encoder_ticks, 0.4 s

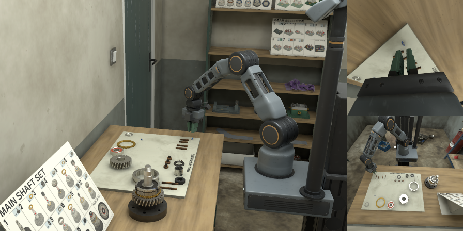R joints 41 34 97 0 49 -102, 426 -315 72, 0 0 -100, -88 48 0, 11. Torso joints 528. Base. Camera 269 1510 793, 13 -93 -34, -99 -15 2
2509,2433,3150,2044,2610,893,11,528,0,0,2048

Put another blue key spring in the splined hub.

2528,2487,3126,2050,2582,767,10,528,0,0,2048
